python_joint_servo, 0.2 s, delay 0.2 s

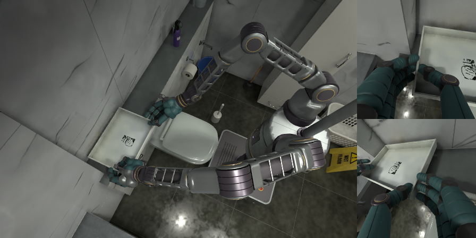R joints -17 65 -4 98 155 27 -68, 843 223 990, 59 55 -60, 39 -84 -39, 9, tips 0 -25 232, 37 13 234, 0 13 234, -37 10 233. L joints 34 47 2 89 -30 -6 89, 872 607 996, 67 11 -73, 17 -99 1, 2, tips 0 19 231, 37 -4 231, 0 -12 234, -37 -16 235. Torso joints 237. Camera 515 681 2305, 12 -38 -92, -91 -42 5
right.servo_j([-0.298, 1.131, -0.067, 1.714, 2.705, 0.467, -1.185])
right.gripper.move(0.009)
right.move_thumb(0.000, -0.025, 0.232)
right.move_index(0.037, 0.013, 0.234)
right.move_middle(0.000, 0.013, 0.234)
right.move_ring(-0.037, 0.010, 0.233)
left.servo_j([0.599, 0.814, 0.037, 1.556, -0.519, -0.109, 1.557])
left.gripper.move(0.002)
left.move_thumb(0.000, 0.019, 0.231)
left.move_index(0.037, -0.004, 0.231)
left.move_middle(0.000, -0.012, 0.234)
left.move_ring(-0.037, -0.016, 0.235)
torso.move(0.237)

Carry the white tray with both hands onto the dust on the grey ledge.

right.servo_j([-0.187, 1.091, -0.058, 1.780, 2.581, 0.546, -1.195])
right.gripper.move(0.000)
right.move_thumb(0.000, -0.007, 0.224)
right.move_index(0.037, 0.004, 0.231)
right.move_middle(0.000, 0.004, 0.230)
right.move_ring(-0.037, 0.005, 0.232)
left.servo_j([0.418, 0.804, -0.132, 1.675, -0.411, -0.256, 1.590])
left.gripper.move(0.000)
left.move_thumb(0.000, 0.003, 0.224)
left.move_middle(0.000, -0.003, 0.230)
left.move_ring(-0.037, -0.003, 0.230)
